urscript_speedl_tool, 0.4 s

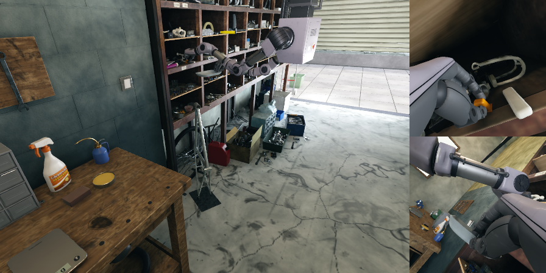R 98 352 1821, -58 60 -55, -37 -79 -49, 0, tips 15 42 124, 21 55 126, 5 54 125, -11 54 122, -29 50 110. L -152 266 1856, -40 83 39, 77 53 -34, 0, tips 14 -36 124, 21 -57 125, 5 -43 68, -11 -40 61, -27 -38 55. Base. Camera 709, -1 47 88, 100 3 0

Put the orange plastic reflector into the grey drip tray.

speedl(in_tool([0.000, 0.000, 0.000, 0.00, 0.00, 0.00]), a=5) # right
rq_move(255) # right
set_thumb([0.000, 0.000, 0.000]) # right
set_index([0.000, 0.000, 0.000]) # right
set_middle([0.000, 0.000, 0.000]) # right
set_ring([0.000, 0.000, 0.000]) # right
set_little([0.000, 0.000, 0.000]) # right
speedl(in_tool([0.002, -0.007, -0.033, 0.00, 0.00, 0.00]), a=5) # left
rq_move(254) # left
set_thumb([0.000, 0.000, 0.000]) # left
set_index([0.000, 0.000, 0.000]) # left
set_middle([0.000, 0.000, -0.007]) # left
set_ring([0.000, -0.003, -0.007]) # left
set_little([0.000, -0.003, -0.007]) # left
set_base([0.000, 0.000, 0.000])
